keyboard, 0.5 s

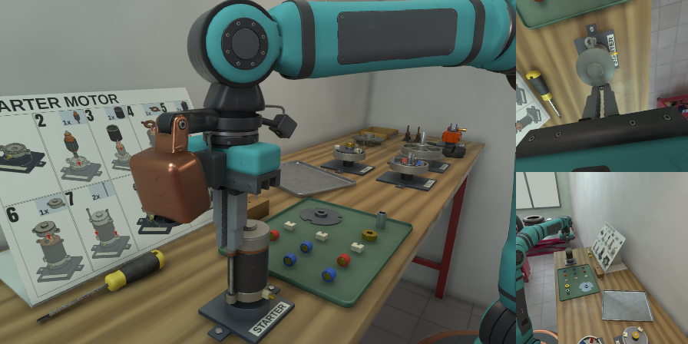R -30 207 402, -1 100 -2, 80 -1 -60, 8. Camera 339, 1 29 96, 100 -3 0

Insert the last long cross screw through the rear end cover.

> r15 w1 z5
